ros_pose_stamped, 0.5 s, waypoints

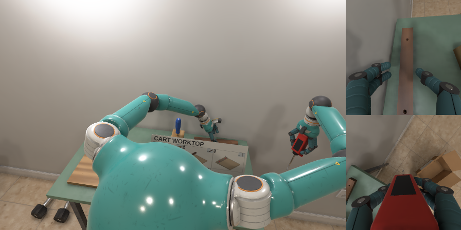R 552 -430 219, 2 -3 -100, -59 -81 2, 35, tips 0 -26 144, 12 27 146, -12 27 146. L 640 -39 52, 31 -44 -84, -93 -32 -18, 51, tips 0 34 145, 12 -34 146, -12 -33 146. Base. Camera -318 -168 886, 74 32 -60, 42 -91 3
right_pose: {position: {x: 0.5518, y: -0.4304, z: 0.2189}, orientation: {x: 0.951, y: -0.308, z: 0.013, w: 0.013}}
right_gripper: {position: 0.0352}
right_thumb: {thumb_x: 0.0000, thumb_y: -0.0256, thumb_z: 0.1442}
right_index: {index_x: 0.0115, index_y: 0.0266, index_z: 0.1461}
right_middle: {middle_x: -0.0115, middle_y: 0.0269, middle_z: 0.1459}
left_pose: {position: {x: 0.6402, y: -0.0386, z: 0.0518}, orientation: {x: 0.767, y: -0.577, z: 0.267, w: 0.085}}
left_gripper: {position: 0.0511}
left_thumb: {thumb_x: 0.0000, thumb_y: 0.0345, thumb_z: 0.1451}
left_index: {index_x: 0.0115, index_y: -0.0341, index_z: 0.1464}
left_middle: {middle_x: -0.0115, middle_y: -0.0334, middle_z: 0.1464}
base: {forward: 0.0000, left: 0.0000, turn_left: 0.000}

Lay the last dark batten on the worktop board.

right_pose: {position: {x: 0.5516, y: -0.4302, z: 0.2202}, orientation: {x: 0.951, y: -0.308, z: 0.013, w: 0.013}}
right_gripper: {position: 0.0203}
right_thumb: {thumb_x: 0.0000, thumb_y: 0.0084, thumb_z: 0.1292}
right_index: {index_x: 0.0115, index_y: -0.0022, index_z: 0.1357}
right_middle: {middle_x: -0.0115, middle_y: -0.0019, middle_z: 0.1357}
left_pose: {position: {x: 0.6385, y: -0.0431, z: 0.0184}, orientation: {x: 0.767, y: -0.580, z: 0.265, w: 0.075}}
left_gripper: {position: 0.0517}
left_thumb: {thumb_x: 0.0000, thumb_y: 0.0348, thumb_z: 0.1452}
left_index: {index_x: 0.0115, index_y: -0.0345, index_z: 0.1464}
left_middle: {middle_x: -0.0115, middle_y: -0.0333, middle_z: 0.1463}
base: {forward: -0.0001, left: 0.0002, turn_left: 0.000}
